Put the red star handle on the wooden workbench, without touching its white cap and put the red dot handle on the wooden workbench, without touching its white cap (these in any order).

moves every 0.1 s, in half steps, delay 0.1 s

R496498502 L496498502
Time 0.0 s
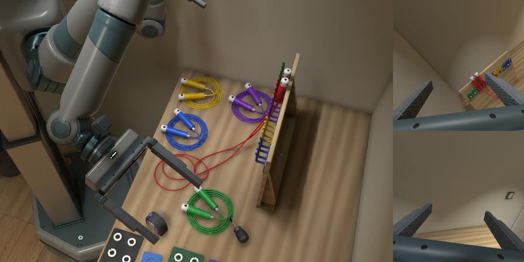C556 R496704343579529447443503418128e476632436 L517719525584529454445541427128e460784559

R496492502 L496494502
R496480502e504486504 L496480502e498484500
R496462502e504466502 L496462502e498466500
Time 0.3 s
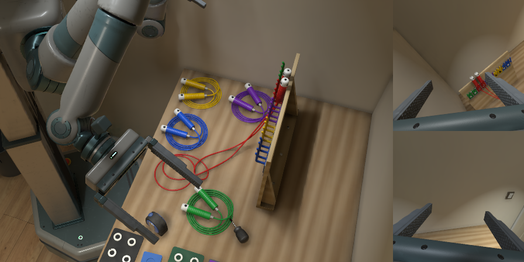C556 R496704343579529447443503418128e476631437 L517719525584529454445541427128e460783559

R496444502e504450504 L496444500e500448500
R496430500e501442510 L496430500e506436500
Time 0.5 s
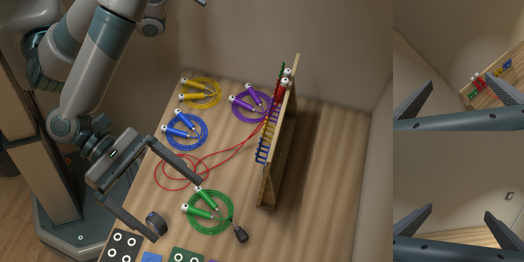C556 R496701343579529447443503418128e476628437 L518716525584529454445541427128e460779559

R496430500e501442510 L496430500e506434500
R496432502e500442508 L496434502e504438500
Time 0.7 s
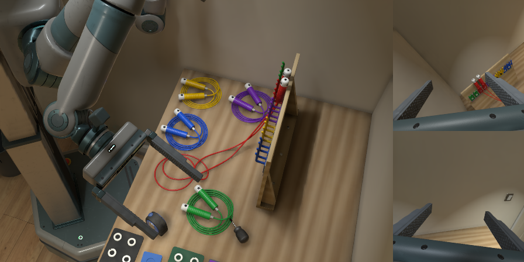C556 R496696343579529447443503418128e475623437 L517711525584529454445541427128e461773559

R496436502e502444506 L496438502e500442500
R496438502e504444504 L496440502e498444500
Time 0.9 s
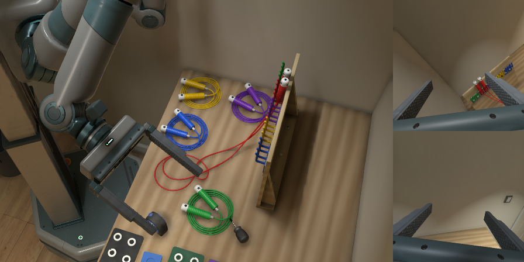C556 R496691343579529447444503418128e475618438 L517706525584530454445541427128e461769559

R496444500e506446498 L496444502e494448502
R496458500e510454491 L496456502e488462503
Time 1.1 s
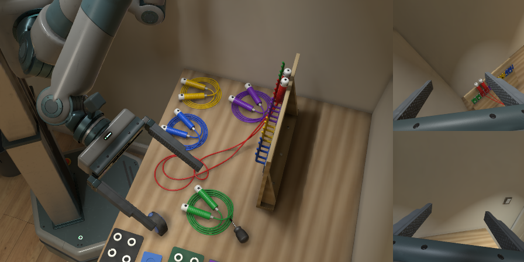C556 R496686343579529447444503418128e475613438 L517701525584530454445541427128e461764559

hold
R496488502
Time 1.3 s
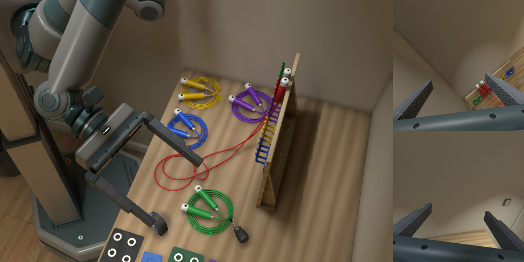C556 R496683343579529447443503418128e476610436 L517698525584529454445541427128e460761559

hold
hold
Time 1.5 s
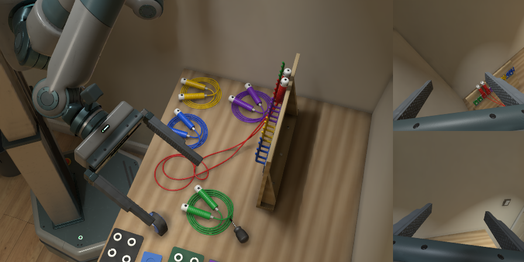C556 R496682343579529447443503418128e476610436 L517697525584529454445541427128e460761559

hold
hold
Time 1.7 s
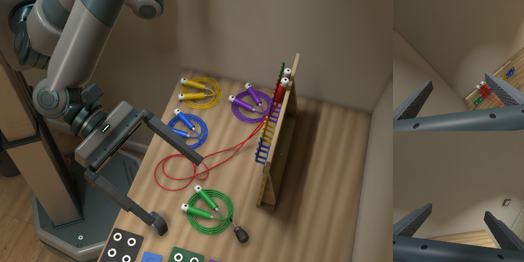C556 R496682343579529447443503418128e476609436 L518697525584530454445541427128e460761559

hold
hold
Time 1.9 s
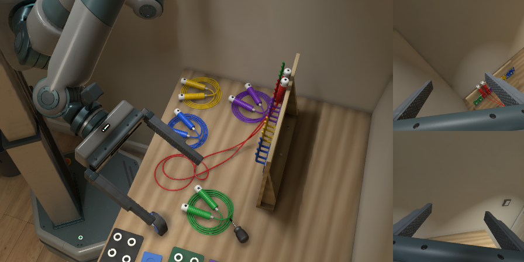C556 R496682343579529447443503418128e476609436 L517697525584529454445541427128e460761559

hold
R494498498
R492498496498502502500
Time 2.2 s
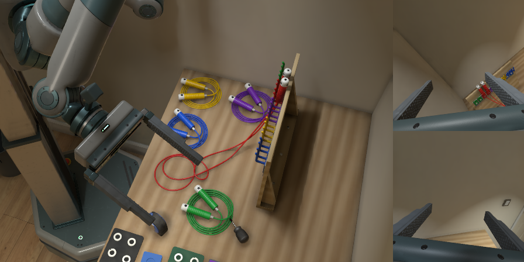C556 R496682343579529447443503418128e476609436 L517697525584529454445541427128e460761559

R490498493496504502500e520514503
R487498489494504504500e526520505
